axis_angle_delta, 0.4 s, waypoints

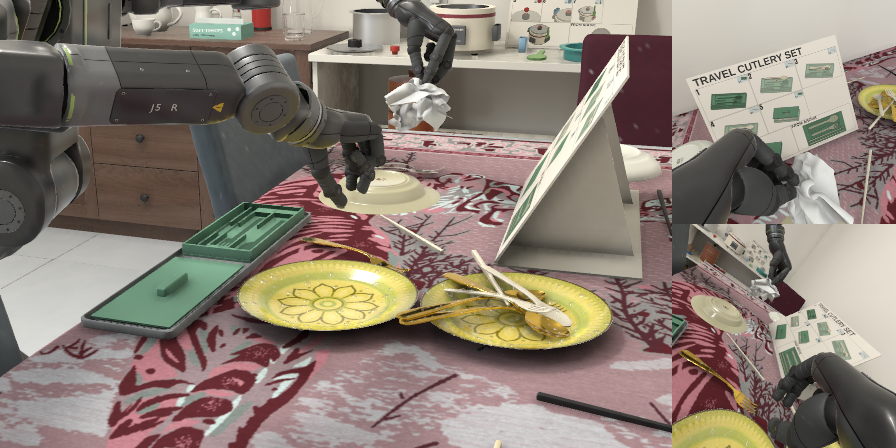R 459 -254 888, 21 27 -94, 57 75 34, 18, tips 15 30 125, 23 63 125, 6 64 125, -10 40 66, -21 39 59. L 579 153 954, -13 -41 -91, -95 30 0, 0, tips 15 -41 125, 24 -50 126, 3 -46 125, -10 -43 56, -22 -42 51. Base. Camera 479 -1302 1197, -3 95 -32, 100 3 -1

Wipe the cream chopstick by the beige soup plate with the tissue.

right position: 0.1 -0.1 0.0; gripper: 1.8; index: 0.0 0.0 0.0; middle: 0.0 0.0 0.0; ring: 0.0 0.0 -0.1; little: 0.0 0.0 0.0
left position: 0.0 0.1 0.0; rotation: -0.81 -0.56 0.14 0.3; thumb: 0.2 -1.9 -0.7; index: -0.3 0.9 -0.4; middle: 0.2 0.7 -0.4; ring: 0.0 0.0 0.0; little: 0.1 0.0 -0.1
base: 0.0 0.0 0.0
